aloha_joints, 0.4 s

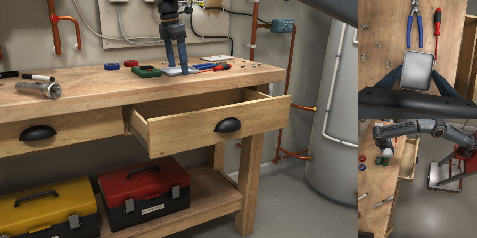R joints -13 56 46 -10 80 105, 848 130 877, 0 -17 -98, -100 0 0, 99. Torso joints 518. Camera -129 597 1098, 84 -40 -37, -43 -90 -1
[-0.226, 0.985, 0.802, -0.173, 1.392, 1.830, 0.78, 0.518]

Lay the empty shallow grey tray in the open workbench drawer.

[-0.224, 0.975, 0.771, -0.167, 1.432, 1.785, 0.73, 0.518]
